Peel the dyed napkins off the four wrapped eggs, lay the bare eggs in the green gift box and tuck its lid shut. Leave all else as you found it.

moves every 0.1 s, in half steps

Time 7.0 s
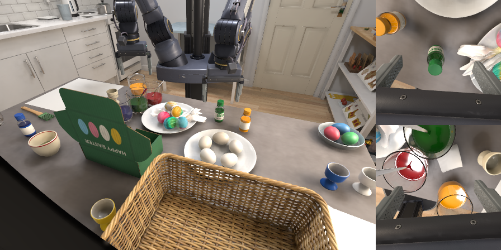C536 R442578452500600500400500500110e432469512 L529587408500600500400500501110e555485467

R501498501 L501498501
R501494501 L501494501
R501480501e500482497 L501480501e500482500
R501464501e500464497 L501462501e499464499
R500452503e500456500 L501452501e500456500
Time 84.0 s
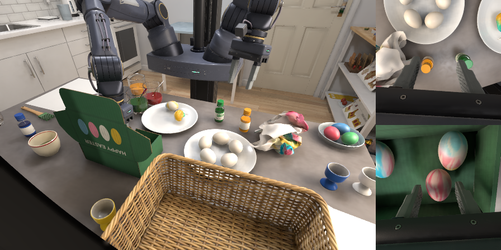C536 R441602371495599487407500538051e419510444 L540566394482597484432500573057e572451453

R515410530
R516404534e488436531
R512410536500498500505e485444534 L494500506500504500500
R491428537501486501500 L461508526499520501500
R468454539501474504510 L427518551498538504500
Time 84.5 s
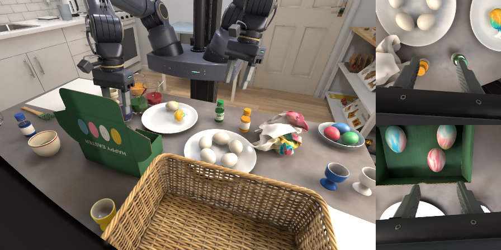C536 R442579380494599486405499531061e415493453 L534567398480597485440500580057e571451453

R457464539501468504500 L411524560497548506500
R455464537501466504504 L409524562497548506500
R457464536503466506500 L411522563498548504500
R457464539501466507505 L411522563498548504500
R458464537500466506500 L415528559498544504500
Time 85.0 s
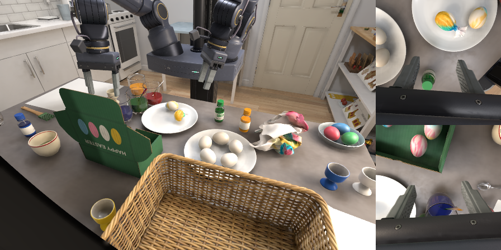C536 R430570390494599485400493499070e406485465 L510574414472596495482500598057e564453445

R455462537500466506505e469482549 L414538557498540504500
R457462536501468504500e472486546 L421548553498532504500
R457464536503468506505e479484548 L425556549500524503500
R458464537501466507500e482482548 L427560548500520500500
R462464536500468506500e483484546 L431556544500516500500
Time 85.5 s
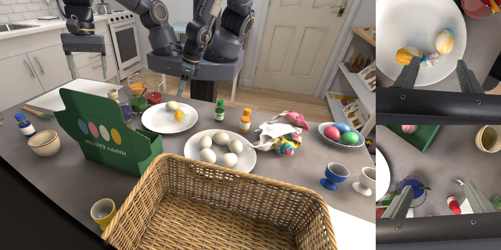C536 R418560400493598484406488467080e400480480 L488589428470595502508500600057e540460431

R478478524500482503500 L460532527500510500500
R493492510501494501500 L488512511
hold
L503498500
hold
hold
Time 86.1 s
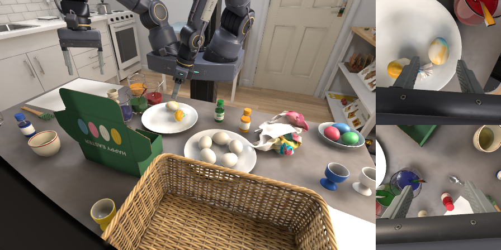C536 R416558402493598484408488462080e398478483 L485592430470595503511500599057e532463430

R503496500
R504496502 L503500500
hold
hold
hold
L493532504500498500497
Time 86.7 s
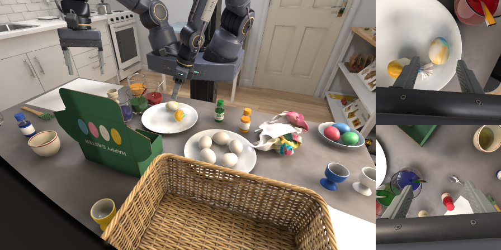C536 R416558402493598484408488462080e399478483 L485592430470595503511500599057e532463430

L483562505500496497500
L483562505
L487546504
L490540504
L490534501
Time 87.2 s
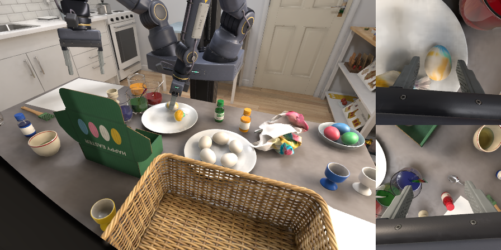C536 R416558402493598484408488462080e399478483 L481605431471596503509500600057e516474425

L496518501
L501504501499500501496
L501500501
L500500500500500500496
hold
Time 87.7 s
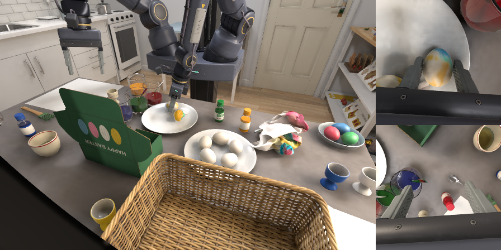C536 R416558402493598484408488462080e399478483 L480609431471596503509500600046e514477424

L501500501500500500496
hold
L501498501500500500496
hold
L501498501499500501496
